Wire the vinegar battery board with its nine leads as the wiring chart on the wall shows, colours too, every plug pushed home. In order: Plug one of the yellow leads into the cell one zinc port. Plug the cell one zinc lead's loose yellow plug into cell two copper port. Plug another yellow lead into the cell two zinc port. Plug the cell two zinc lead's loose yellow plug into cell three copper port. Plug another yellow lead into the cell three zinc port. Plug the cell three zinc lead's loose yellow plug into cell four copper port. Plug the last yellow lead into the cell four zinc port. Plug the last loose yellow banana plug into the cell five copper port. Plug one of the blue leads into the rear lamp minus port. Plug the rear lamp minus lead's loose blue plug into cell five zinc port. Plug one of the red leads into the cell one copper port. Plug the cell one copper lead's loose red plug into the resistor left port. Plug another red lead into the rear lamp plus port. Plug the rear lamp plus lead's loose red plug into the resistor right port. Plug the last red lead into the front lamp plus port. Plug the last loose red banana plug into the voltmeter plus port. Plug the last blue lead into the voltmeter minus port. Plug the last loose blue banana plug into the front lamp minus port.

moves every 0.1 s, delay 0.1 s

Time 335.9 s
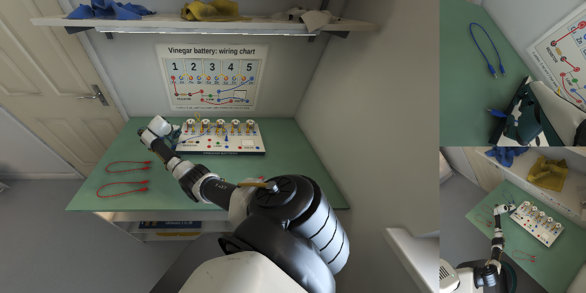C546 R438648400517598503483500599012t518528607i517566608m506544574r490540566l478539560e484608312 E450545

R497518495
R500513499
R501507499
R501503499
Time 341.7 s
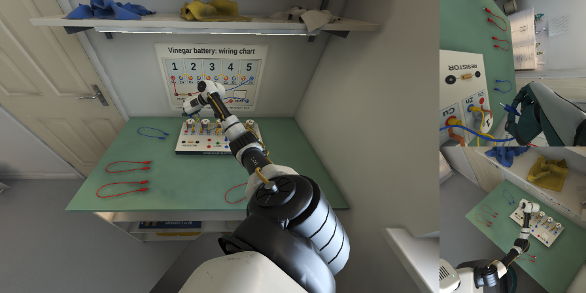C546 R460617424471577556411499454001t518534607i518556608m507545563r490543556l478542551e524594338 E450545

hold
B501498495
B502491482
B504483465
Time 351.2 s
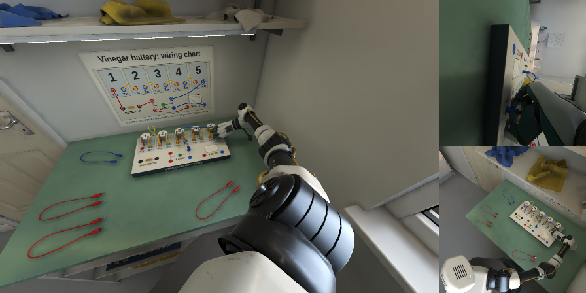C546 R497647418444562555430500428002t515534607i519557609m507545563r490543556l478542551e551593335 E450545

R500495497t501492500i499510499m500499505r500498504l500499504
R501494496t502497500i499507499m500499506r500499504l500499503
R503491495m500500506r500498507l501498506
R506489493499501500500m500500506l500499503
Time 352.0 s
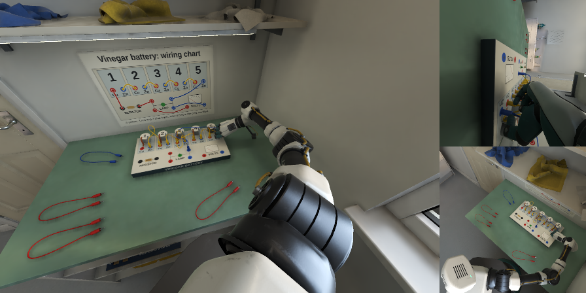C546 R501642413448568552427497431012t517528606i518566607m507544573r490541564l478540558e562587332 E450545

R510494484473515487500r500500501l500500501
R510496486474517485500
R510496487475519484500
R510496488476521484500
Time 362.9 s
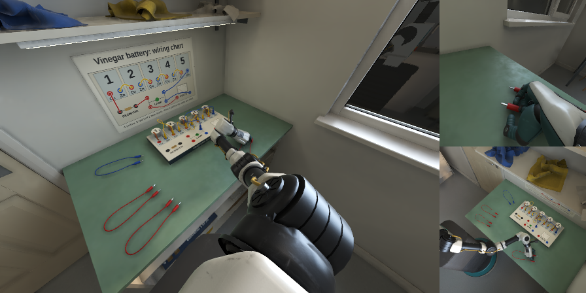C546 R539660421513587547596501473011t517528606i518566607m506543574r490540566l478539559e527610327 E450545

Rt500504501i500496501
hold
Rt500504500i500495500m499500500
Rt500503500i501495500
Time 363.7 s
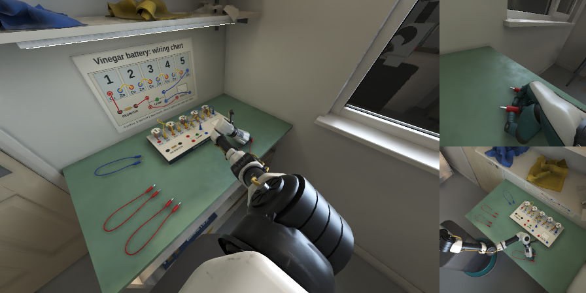C546 R539660421513587547596500473003t518534606i518561608m506544574r490540566l478539559e527610327 E450545

Rt500504497i501492497m501500497r500500497l501500498
Rt501507495i502489495
Ri502492496m500500497r500500497l501501497
Rt500509497i501492497m500500497r500500497
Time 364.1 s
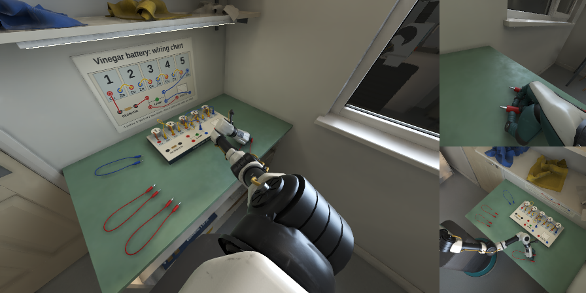C546 R539660421513587547596500473001t518534605i519558606m507544572r490540563l479539558e527610327 E450545

Rt500509497m500500497l500500498
Ri501492497m500500497r500500497l500500498
Rt500509496m500500497l500500498
Rt501510495i502491496m500500497r500500497l500501498
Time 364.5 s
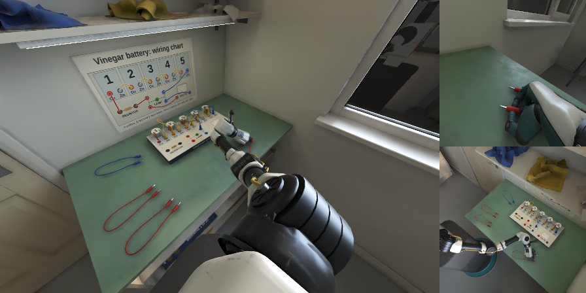C546 R539660421513587547596500473001t518535606i519557607m507544568r491540560l479540555e527610327 E450545

R500498498t501513493i503488494m500500497l500501498
R500496498t501514492i502487493r499501498l500501498
R500491498499499500500t501515492m500501498l500501498
R500483498498498499500t501511495i502490495
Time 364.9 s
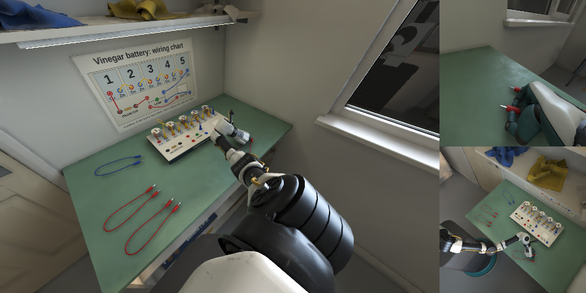C546 R539660420513587547596500473000t519535605i519557607m507544564r490541558l479541552e527610327 E450545

R494470497494491496500t500506498i498494498m500501498r500501499
R488459497489482494500m500501499
R485457497485474491500t501507497i500494497r500501499
R484461497484470489500t501509496i502492496r500502499
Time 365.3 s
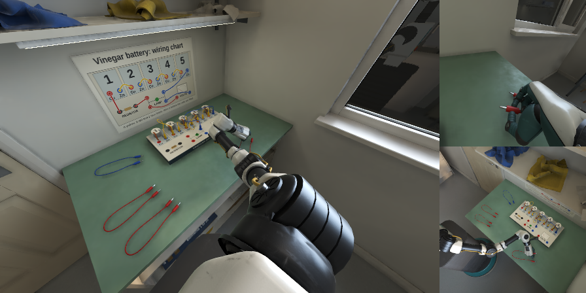C546 R536649420511591541599494486002t518535606i518557608m507545562r490542556l478542551e531610326 E450545

R482467496484468488500t501510495i502490495
R480469496484468488500t501507496i501493496
R477474495484467488500
R475478493485467488500t501507497
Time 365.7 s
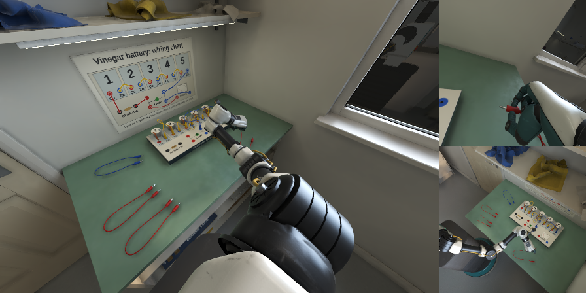C546 R529635418512596524592480534002t518535606i519557608m506545562r490543556l478542551e535610326 E450545

R473484491486467488500
R471488490487466488500
R470492489488465488500
R469494488489466488500
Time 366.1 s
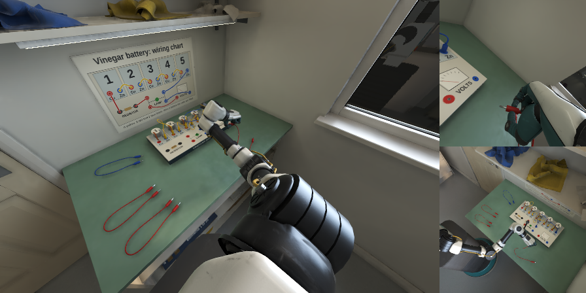C546 R518629415521597512560478576002t518535606i518557608m506545562r490543556l478542551e535611325 E450545

R468496488490466487500
R466498487491465487500
R466498487493465487500
R466499486495464488500
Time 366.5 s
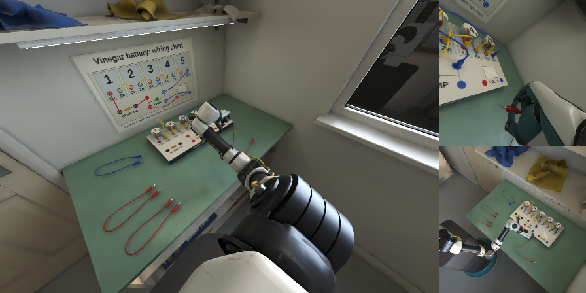C546 R505627410534593511512484598002t518535606i518557608m506545562r490543556l478542551e532615322 E450545

R466499486497464488500
R465499486498464487500t501509496i502492496
R463500486500464487500t501510495i502491495
R462500486503464487500t501512494i502489494
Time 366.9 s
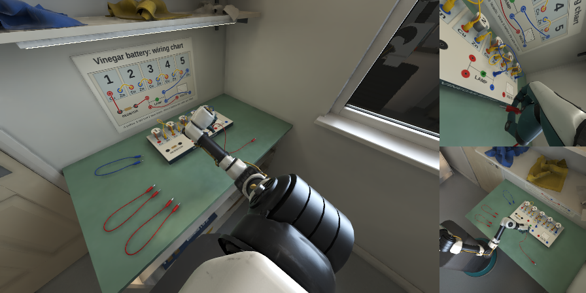C546 R491627405542587526459492591002t518535606i519557608m506545562r490543556l478542551e530619317 E450545

R460500485505464488500t501513493i502488492
R458500484506464489500t501514492i502486491
R455502483508465490500t502515492
R451503482510466491500t501515492
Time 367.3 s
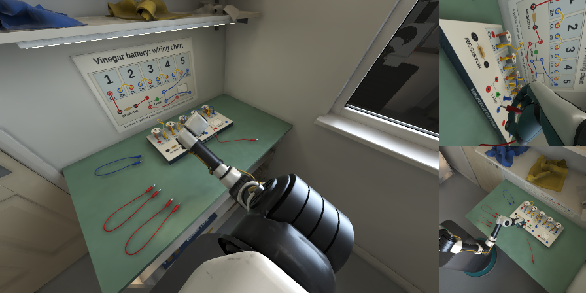C546 R474628401536577552418499558001t518535606i518557607m506545562r490543556l478542551e525624311 E450545

R449507484510469494500
R448509488509473496500
R447513495507480499500
R446513502505485501500
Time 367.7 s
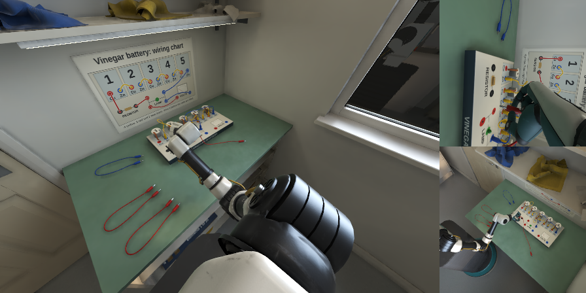C546 R452630396515566574401503517001t518535606i519557607m506545562r490543556l478542551e515627303 E450545

R447514508503490502500
R448514511502494502500
R454513511501497502500
R463510509
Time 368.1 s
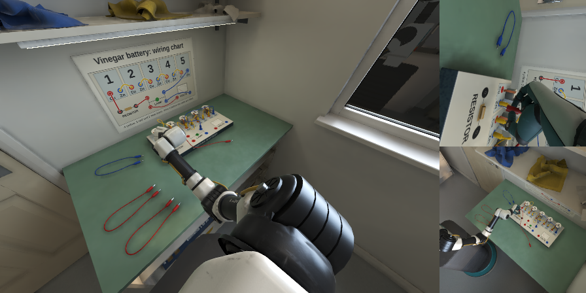C546 R429637398501562579400501501001t518535606i519557607m506545562r490543556l478542551e499624302 E450545

R475508506
R484505504500500500500
R492502502t501513493i502487492
R495500501t501508496i501491495
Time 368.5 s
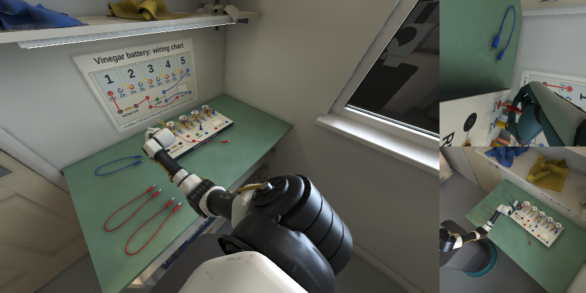C546 R417641402500562579400500500001t518535606i519557607m506545562r490543556l478542551e489618304 E450545

Rt501506498i500494497
R499499499t501506497
hold
hold
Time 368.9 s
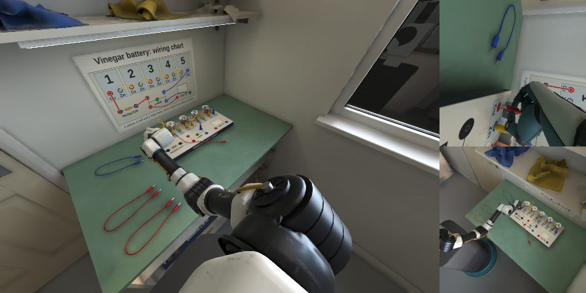C546 R415642402500562579400500500002t519535606i518557608m506545562r490543556l478542551e488617304 E450545

R500498501
R500499503
R500499505
R500499505
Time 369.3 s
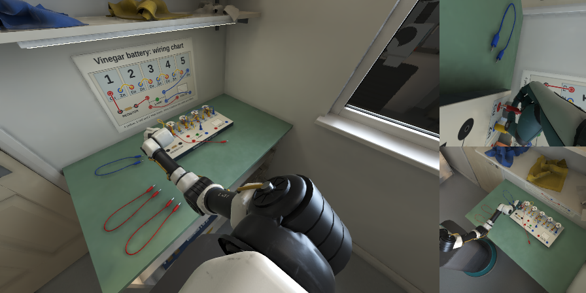C546 R415642403500562579400500500002t519535606i518557608m506545562r490543556l478542551e488616305 E450545

R500499505
R499500504
R498500503
R498500503
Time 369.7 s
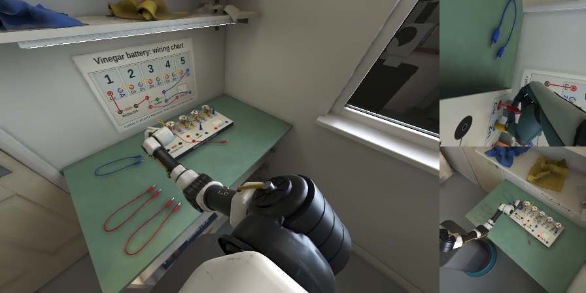C546 R415643406500562579400500500002t519535606i518557608m506545562r490543556l478542551e487614307 E450545

R498500503
R498500503
R498500503
R498500503
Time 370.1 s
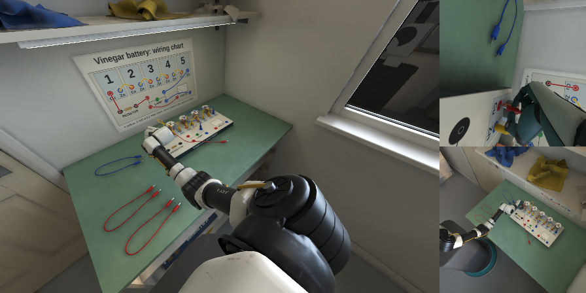C546 R414644408500562579400500500002t519535606i518557608m506545562r490543556l478542551e486613308 E450545

R498499502
R499500501
R499501500
R500502499
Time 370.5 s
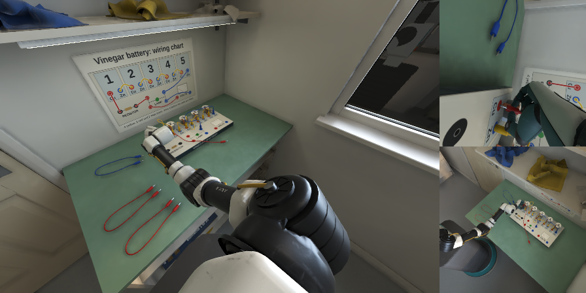C546 R413644409500562579400500500002t518534606i518557608m506545562r490543556l478542551e485611309 E450545

R501500496t501508497i502493496
R502499494t501509496i502491495
R502497493t501508497i501492496
R503499493t501507497i501493496
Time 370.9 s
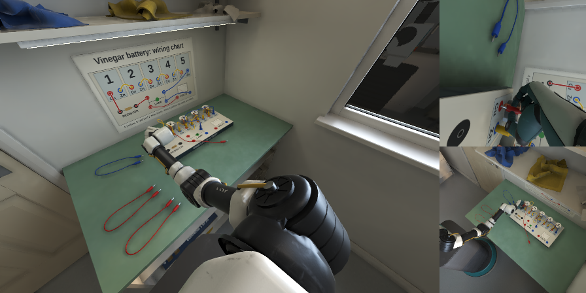C546 R413645408500562579400500500002t518535606i519557608m506545562r490543556l478542551e485612309 E450545

R504499492t501508497i501492496
R504500493t501510496i502491495
R502501495t501512494i502489494
R501500497t501513493i502488493
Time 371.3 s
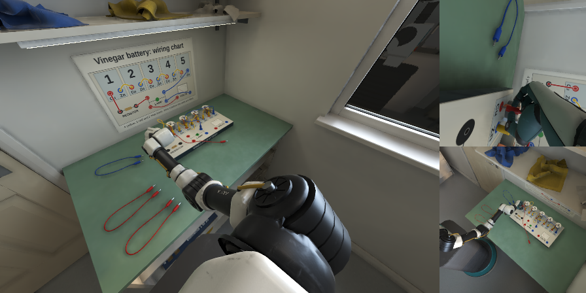C546 R414644406500562579400500500002t518535606i519557607m506545562r490543556l478542551e487614307 E450545

Rt501514492i502486492
Ri501485490
Rt502514492
Rt502512494i502487492
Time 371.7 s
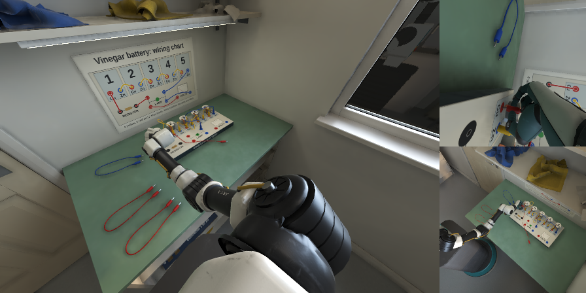C546 R415645406500562579400500500001t517536606i519557608m506545562r490543556l478542551e487614306 E450545

Rt502507497i502492495
Ri501491495
R501501498t502512494i501486491m500499501r500500501
R502502498t502517490i503483488
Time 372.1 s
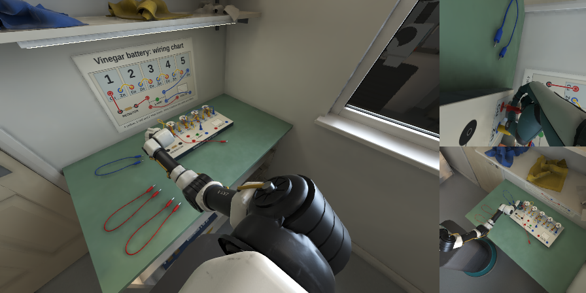C546 R415645406500562579400500500001t518535606i519558608m506545562r490543556l478542551e487614307 E450545

R501503498t503519488i505481487
R501504499t503521487i505480485
R500505498t503522487i505479484r500500499
R500505498
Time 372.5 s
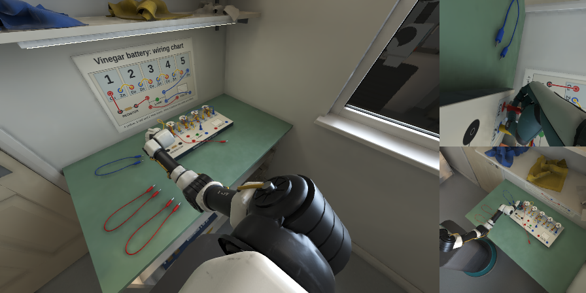C546 R415646406500562579400500500000t518536605i518557608m507545563r490543556l478542551e487615307 E450545

R501505498
R501507498
R501508498
R501510497
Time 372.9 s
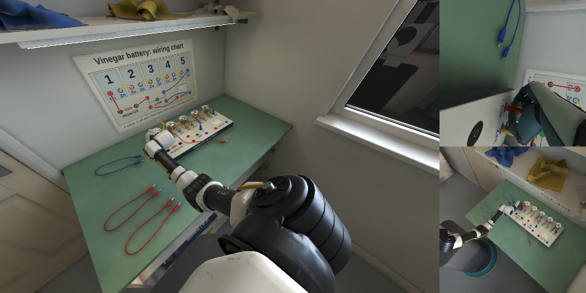C546 R414647406500561579400499500000t517536605i518558608m507545563r490543556l478542551e487614307 E450545

R501512497
R501513497
hold
hold
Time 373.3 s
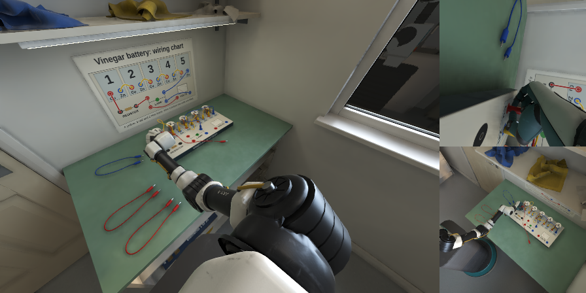C546 R414648406499561579400499500000t517536605i518558607m507545563r490543556l478542551e486614307 E450545

hold
R501505497t504516491i504483489
R501501497t501506497i501493497
R501500498t500499500i500501500
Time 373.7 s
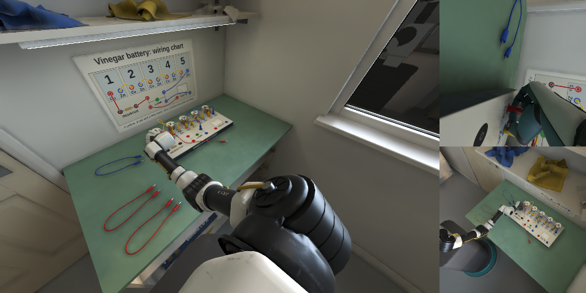C546 R414648406499561579400499500000t517536605i518558607m507545563r490543556l478542551e486614307 E450545

R501500497t500497500i500503500
R501497495t500495500i500505500
R500492493t500492502i499507500m500499505r500498504l500498504
R500485490t501495501m500500506r500499503l500499503
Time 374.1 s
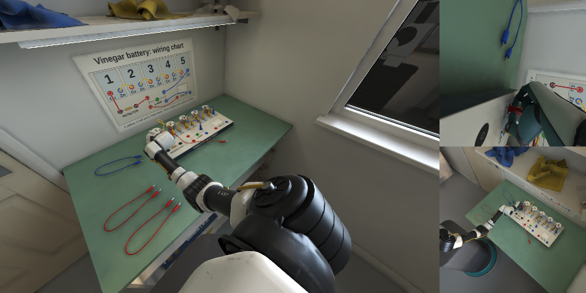C546 R415648405500562578400500500005t516533605i518561608m507545563r490543556l478542551e487615306 E450545

R500481486i499503500m500500506r500498507l501498506
R500481486m500500506r500499504
R500484488i500499500r500500504l500500503
R500490493m500500503r500500502l500500502
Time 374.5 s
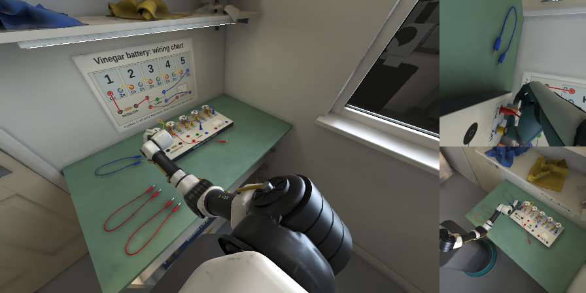C546 R415642400500562579400500500012t517528606i517566608m507544571r490541562l479539557e488618303 E450545

Rm500500502r500500502l500500502
hold
Rr500499501
Rt500499500i500501500r500499501
R500496498
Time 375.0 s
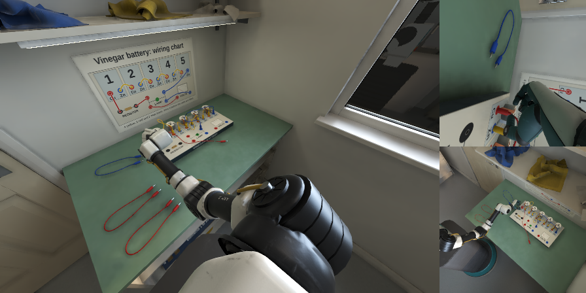C546 R415640399500562579400500500012t517528606i517566608m507544574r490541565l478539559e488618302 E450545

R500495498
R500491499
R502485499500499500500
R507472496498497499500
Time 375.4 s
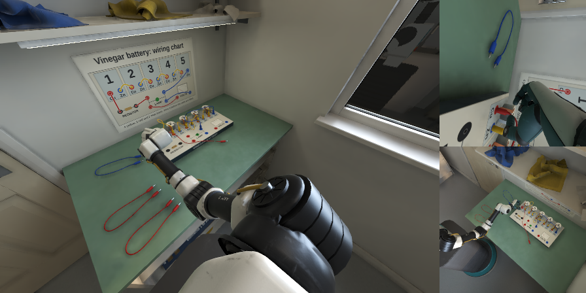C546 R415639399500562579400500500013t517527606i517567608m507544574r490540566l479539559e488618302 E450545

R514461493496495498500
R529460488494491496500
R542470482491487494500
R551484479489484493500
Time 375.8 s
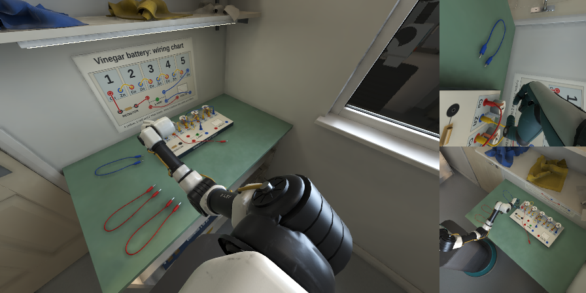C546 R421626396496566575400503492013t517527606i517567608m507544574r490540566l479539559e492618306 E450545

R553496478488483493500
R550512478487483492500
R544525480488484492500
R533535485490487494500
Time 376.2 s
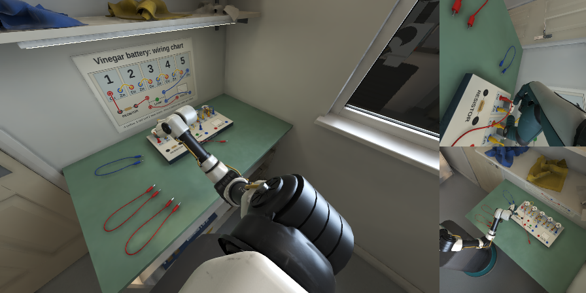C546 R441624387487577562406510468013t517527606i517567608m507544574r490540566l479539559e515620315 E450545

R522537490492490496500
R513530494495494497500
R506518496497497498500
R502508498
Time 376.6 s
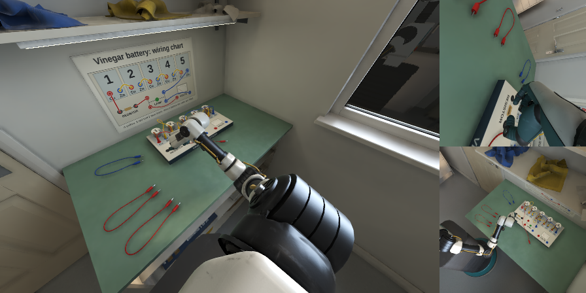C546 R451639383484584551412512453013t517527606i517567608m507544574r490540566l479539559e530619317 E450545

hold
R500499499
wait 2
B499498501
B498495504
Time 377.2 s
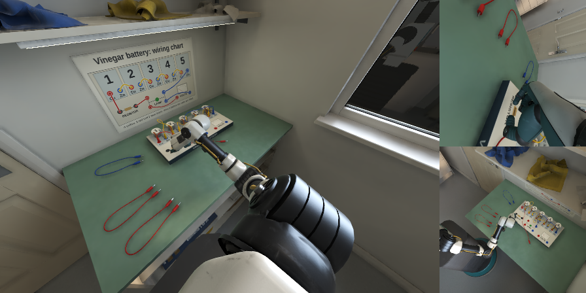C546 R452641382484585550413512452013t517527606i517567608m507544574r490540566l479539559e530619317 E450545

B496491508
B494488512
B492484515
B491481518
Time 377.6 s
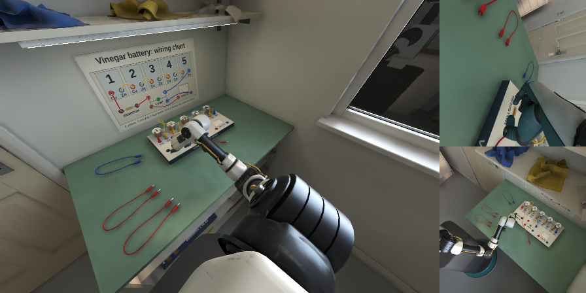C546 R452642383484585550413512452013t517527606i517567608m507544574r490540566l479539559e531619317 E450545

B490478522
B489475525
B487472527
B485469529
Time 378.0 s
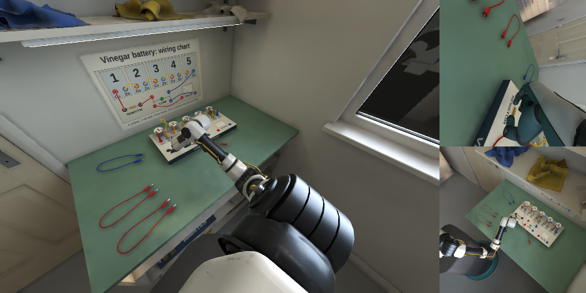C546 R452642383484585550413512452013t517527606i517567608m507544574r490540566l479539559e531619317 E450545

B484467532
B484464534
R500498498 B483462537
B482461538
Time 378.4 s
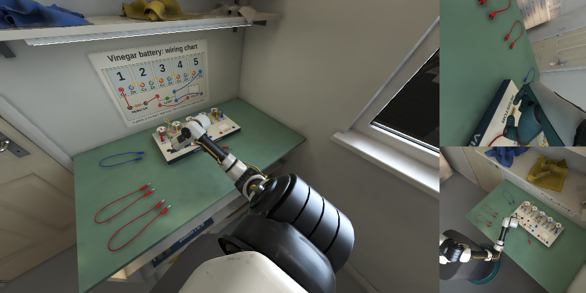C546 R452641383484585550413512452013t517527606i517567608m507544574r490540566l479539559e531619317 E450545

B482460539
B482458540
B481456542
B480456542
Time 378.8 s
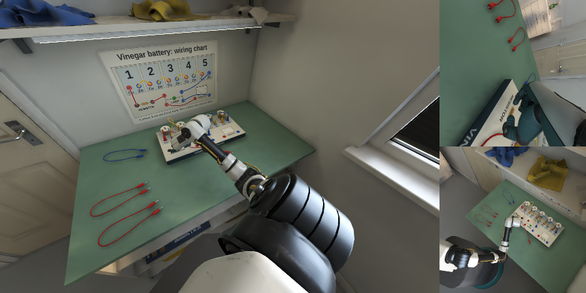C546 R452641382484585550413512452013t517527606i517567608m507544574r490540566l479539559e531619317 E450545

B480456543
B480456542
B480456542
B481457541
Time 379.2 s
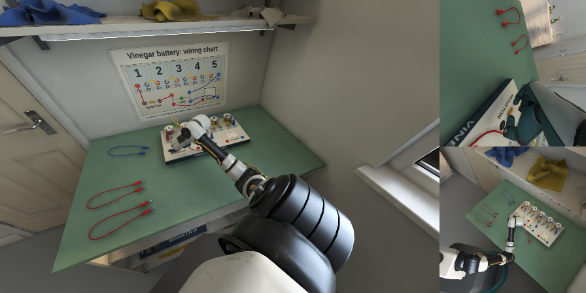C546 R452641382484585550413512452013t517527606i517567608m507544574r490540566l479539559e530619317 E450545

B482458540
B482459539
B482461538
B483463537
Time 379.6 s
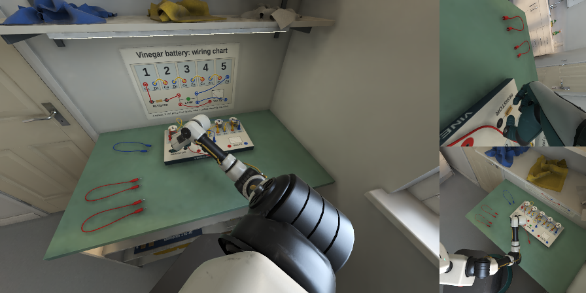C546 R452641382484585550413512452013t517527606i517567608m507544574r490540566l479539559e530619317 E450545

B484464535
B484467532
B485469530
B487472527
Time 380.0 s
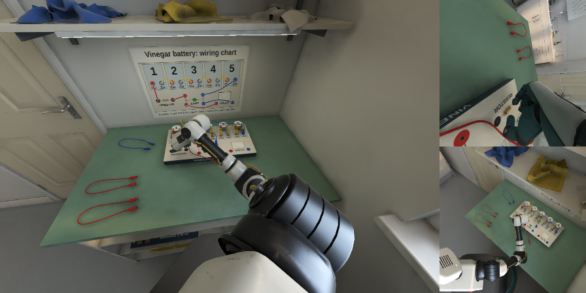C546 R452641382484585550413512452013t517527606i517567608m507544574r490540566l479539559e530619317 E450545

B488474525
B489477522
B491480519
B493484516
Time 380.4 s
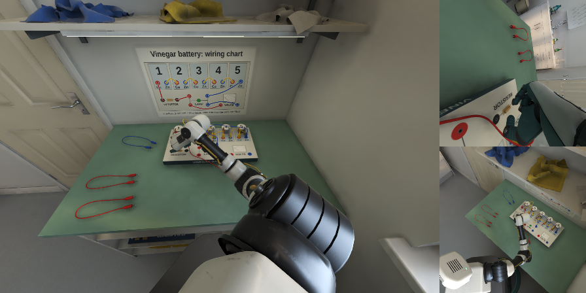C546 R452641382484585550413512452013t517527606i517567608m507544574r490540566l479539559e530619316 E450545

B494488512
B495491509
B497494506
hold
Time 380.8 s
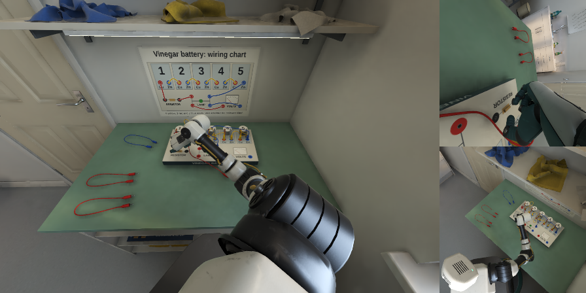C546 R452641382484585550413512452013t517527606i517567608m507544574r490540566l479539559e530619316 E450545

hold
hold
hold
hold
